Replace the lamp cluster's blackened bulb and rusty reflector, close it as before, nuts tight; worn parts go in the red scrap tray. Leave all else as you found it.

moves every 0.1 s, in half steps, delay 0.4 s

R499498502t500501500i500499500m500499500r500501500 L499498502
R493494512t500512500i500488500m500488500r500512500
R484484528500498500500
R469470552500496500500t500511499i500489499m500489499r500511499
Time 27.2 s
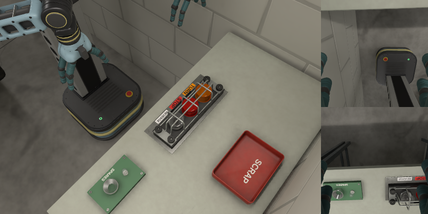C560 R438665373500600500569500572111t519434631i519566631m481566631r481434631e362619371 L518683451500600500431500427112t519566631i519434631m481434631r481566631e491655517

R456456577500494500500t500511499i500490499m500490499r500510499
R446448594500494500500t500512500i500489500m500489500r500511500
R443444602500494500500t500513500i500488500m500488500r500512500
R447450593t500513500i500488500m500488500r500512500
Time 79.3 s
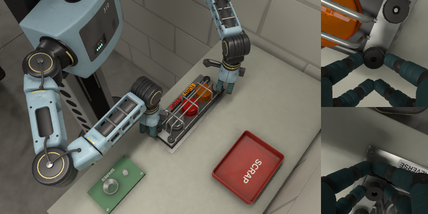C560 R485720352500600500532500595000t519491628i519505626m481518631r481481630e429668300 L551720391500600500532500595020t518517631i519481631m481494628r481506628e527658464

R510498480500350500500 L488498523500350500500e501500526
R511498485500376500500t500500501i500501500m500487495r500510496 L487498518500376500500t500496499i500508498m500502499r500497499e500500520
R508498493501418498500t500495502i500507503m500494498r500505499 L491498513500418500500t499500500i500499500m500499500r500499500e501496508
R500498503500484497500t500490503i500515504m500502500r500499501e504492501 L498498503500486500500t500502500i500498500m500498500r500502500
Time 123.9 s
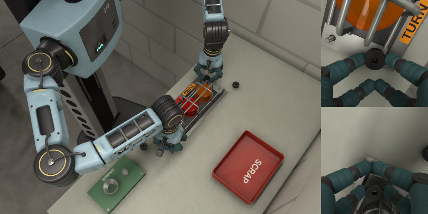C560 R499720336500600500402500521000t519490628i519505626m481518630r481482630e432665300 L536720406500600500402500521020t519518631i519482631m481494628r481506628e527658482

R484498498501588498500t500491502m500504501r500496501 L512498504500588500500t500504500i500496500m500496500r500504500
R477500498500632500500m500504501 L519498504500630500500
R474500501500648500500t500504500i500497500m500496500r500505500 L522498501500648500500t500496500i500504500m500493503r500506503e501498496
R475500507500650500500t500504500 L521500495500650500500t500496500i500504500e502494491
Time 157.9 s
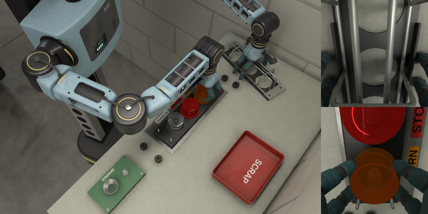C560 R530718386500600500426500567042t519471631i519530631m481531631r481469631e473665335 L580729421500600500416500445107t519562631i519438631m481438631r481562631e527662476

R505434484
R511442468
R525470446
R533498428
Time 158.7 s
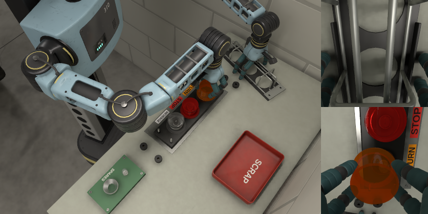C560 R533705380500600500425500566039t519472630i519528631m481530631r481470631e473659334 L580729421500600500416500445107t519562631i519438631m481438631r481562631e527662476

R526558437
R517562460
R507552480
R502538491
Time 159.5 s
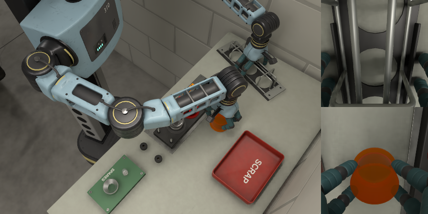C560 R543721358499600500425500566039t519472630i519528631m481530631r481470631e471664332 L580729420500600500416500445107t519562631i519438631m481438631r481562631e527662476

Rt500497500i500503500m500503500r500497500
Rt500495500i500505500m500505500r500495500
Rt500492500i500508500m500507500r500492500
Rm500505500r500495500
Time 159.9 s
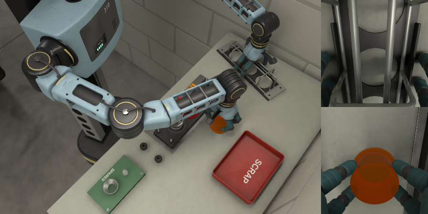C560 R544723358500600500425500566040t519472631i519529631m481530631r481470631e471665332 L580729420500600500416500445107t519562631i519438631m481438631r481562631e527662476

Ri500504500m500502500r500498500
hold
R496488499
R496466499
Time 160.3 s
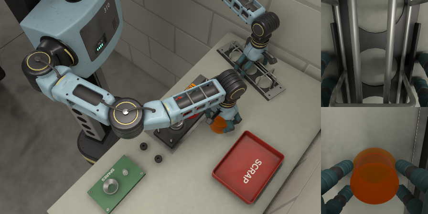C560 R544723358500600500425500566053t519465631i519534631m481536631r481464631e471666332 L580729420500600500416500445107t519562631i519438631m481438631r481562631e527662476

R494442505t500502500i500497500m500497500r500503500
R491426513t500506500i500492499m500492499r500508499
R482430534t500502500i500498500m500498500r500502500
R469450559t500505500i500493500m500493500r500507500
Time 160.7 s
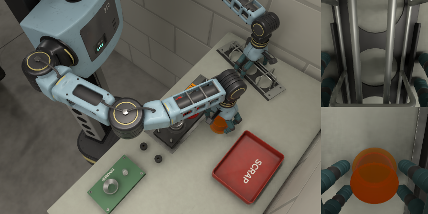C560 R544723358500600500425500566057t519463631i519537631m481537631r481463631e471665332 L580729420500600500416500445107t519562631i519438631m481438631r481562631e527662476

R456472587t500500501i500501500m500501500r500500501
R444490610i500501500m500501500
R443504612t500499500
R448518598
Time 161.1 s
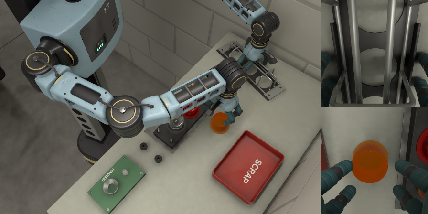C560 R542712361500600500425500566050t519466631i519532631m481533631r481467630e471661331 L580729420500600500416500445107t519562631i519438631m481438631r481562631e527662476

R461534570r500499500
R476550542
R487558521
R494560508
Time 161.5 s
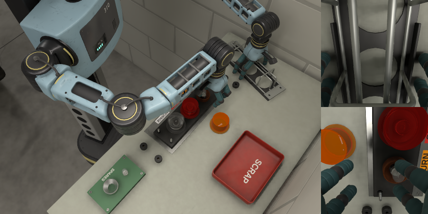C560 R534710378500600499425501566049t519467631i519532631m481533631r481468631e472661333 L580729421500600500416500445107t519562631i519438631m481438631r481562631e527662476

R496546502
R496528499
R497510498501500498500
hold
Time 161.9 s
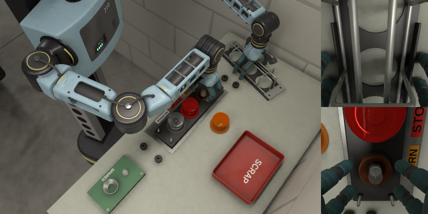C560 R531718386500600499425500566049t519467631i519533631m481533631r481467631e473664335 L580729421500600500416500445107t519562631i519438631m481438631r481562631e527662476

hold
hold
R497498498500502500500t500510500i500490500m500490500r500510500
Rt500503500i500495500m500495500r500506499
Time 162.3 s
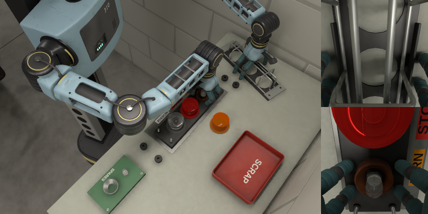C560 R530723386500600500425500566049t519467631i519533631m481533631r481467631e473667335 L580729421500600500416500445107t519562631i519438631m481438631r481562631e527662476

Rt500503500r500504500
R497498498500500500500t500505500i500495500m500495500r500505500
Rt500505500
R496496499t500502500i500499500m500499500r500501500
R496482499t500501499i500496499m500495499r500506498
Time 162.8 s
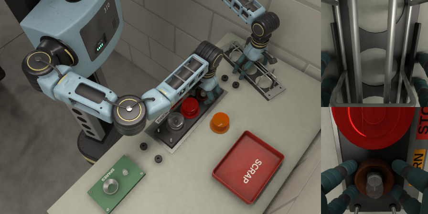C560 R530723386500600500425500567039t519472631i519527631m481528631r481472631e473667335 L580729421500600500416500445107t519562631i519438631m481438631r481562631e527662476

R496462499t500504499i500492498m500490498r500510497
R497436498
R498418493m500492498
R503422480
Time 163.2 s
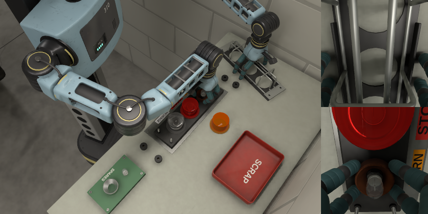C560 R530723386500600500425500567033t519476631i519525631m481526631r481474632e473667335 L580729421500600500416500445107t519562631i519438631m481438631r481562631e527662476

R509438457500498497500
R520466423498498496500t500504499i500492498m500491498r500510498
R528490391498498493500t500503499i500494498m500493498r500509498
R535504364496500492500
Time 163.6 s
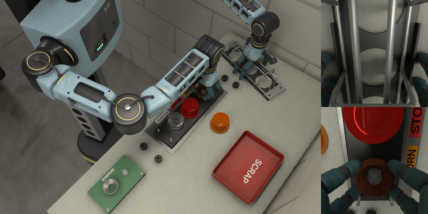C560 R530715385500600500425500567030t519477631i519523631m481525631r481475631e473664334 L580729420500600500416500445107t519562631i519438631m481438631r481562631e527662476

R537512351497500490500
R538514347497498490500i500493498m500492498r500510498
R539514345495498489500t499504499i500491498m500490497r500511497
R539512345494498491500t499505499i500490498m500489497r500512497
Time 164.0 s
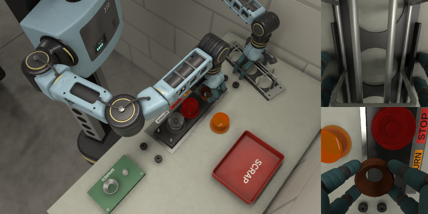C560 R533707375502600499425502566030t519477631i519523631m481525631r481475631e471660330 L580729421500600500416500445107t519562631i519438631m481438631r481562631e527662476

R539512345494500491500t500506498i500490497r500513496
R540512348494500491500m500489497
R536512356495500489500
R530510378i500490497
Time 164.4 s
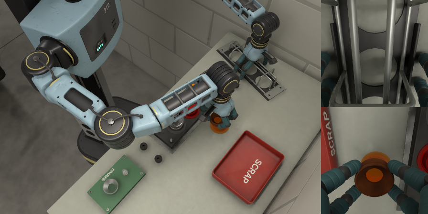C560 R540709350507600498425506565030t519477630i519523630m481525631r481475631e465660322 L580729420500600500416500445107t519562631i519438631m481438631r481562631e527662476

R522506409496498492500
R512504447
R505500476
hold
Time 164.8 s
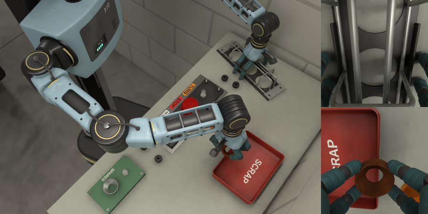C560 R547712325511599496425511565029t519477630i519523630m481524631r481476631e464660320 L580729420500600500416500445107t519562631i519438631m481438631r481562631e527662476

Rt499502500i500494499m500493498r500508498
hold
hold
hold
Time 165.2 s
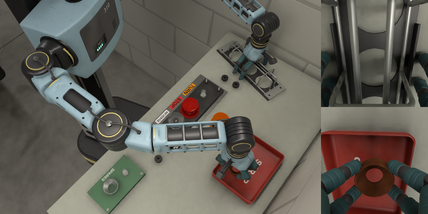C560 R550713313514599495425514564029t519477630i519523630m481524631r481476631e465660322 L580729420500600500416500445107t519562631i519438631m481438631r481562631e527662476

hold
R498498503
hold
hold
hold
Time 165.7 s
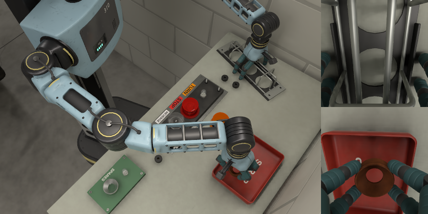C560 R550713313515599495425515564030t519477630i519523631m481525631r481475631e465660322 L580729420500600500416500445107t519562631i519438631m481438631r481562631e527662476

R498516496498502496500
R500534490497504490500
R499554487497504490500
R500562490
R498554496
R497540500
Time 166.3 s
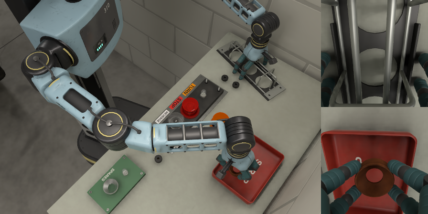C560 R550713313515599494425515564030t519477630i519523631m481525631r481475631e465660322 L580729420500600500416500445107t519562631i519438631m481438631r481562631e527662476

R496522502500500497500
Ri500495499m500494499r500506499
R497504500t500501500i500498500m500498500r500502500
R497502500t500499500i500501500m500501500r500499500
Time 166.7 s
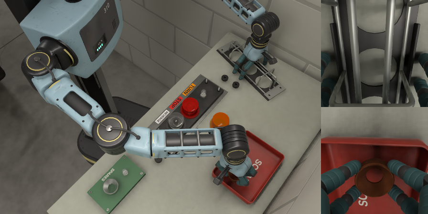C560 R551723311519598493427519565030t519477630i519523631m481525631r481475631e463664321 L580729420500600500416500445107t519562631i519438631m481438631r481562631e527662476

Rt500497500i500503500m500503500r500497500
Rt500495500i500505500m500505500r500495500
Rt500491500i500509500m500508500r500492500
Rt500493500i500507500m500506500r500494500
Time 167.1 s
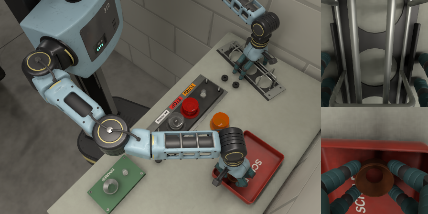C560 R551726311520598493427520565031t519476631i519524631m481525631r481475631e463666320 L580729420500600500416500445107t519562631i519438631m481438631r481562631e527662476

Rt500496500m500503500r500497500
hold
R497488500
R497466500
